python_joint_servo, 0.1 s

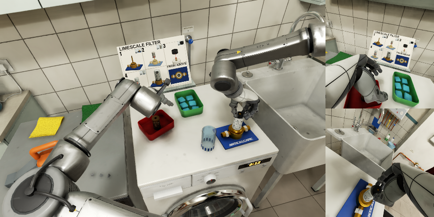R joints 119 17 -109 71 -68 100 -30, 567 35 140, 0 0 -100, 9 -100 0, 18, tips 15 32 134, 25 67 136, 6 65 135, -12 61 131. L joints 57 87 -48 106 -113 46 -85, 671 331 184, 40 -56 -73, -81 -58 0, 60, tips 12 -13 134, 25 -89 136, 7 -89 135, -11 -89 132. Torso joints 639. Base. Camera 69 350 663, 75 -1 -66, -10 -99 -10
right.servo_j([2.077, 0.304, -1.896, 1.247, -1.187, 1.747, -0.531])
right.gripper.move(0.018)
right.move_thumb(0.015, 0.032, 0.134)
right.move_index(0.025, 0.067, 0.136)
right.move_middle(0.006, 0.065, 0.135)
right.move_ring(-0.012, 0.061, 0.131)
left.servo_j([1.001, 1.526, -0.840, 1.851, -1.969, 0.810, -1.480])
left.gripper.move(0.060)
left.move_thumb(0.012, -0.013, 0.134)
left.move_index(0.025, -0.089, 0.136)
left.move_middle(0.007, -0.089, 0.135)
left.move_ring(-0.011, -0.089, 0.132)
torso.move(0.639)
base.move(0.000, 0.000, 0.000)

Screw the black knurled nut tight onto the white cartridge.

right.servo_j([2.036, 0.248, -1.991, 1.042, -0.909, 1.856, -0.233])
right.gripper.move(0.004)
right.move_thumb(0.017, 0.048, 0.130)
right.move_index(0.023, 0.057, 0.132)
right.move_middle(0.006, 0.061, 0.133)
left.servo_j([1.000, 1.526, -0.840, 1.852, -1.970, 0.808, -1.479])
left.gripper.move(0.059)
left.move_thumb(0.013, -0.014, 0.134)
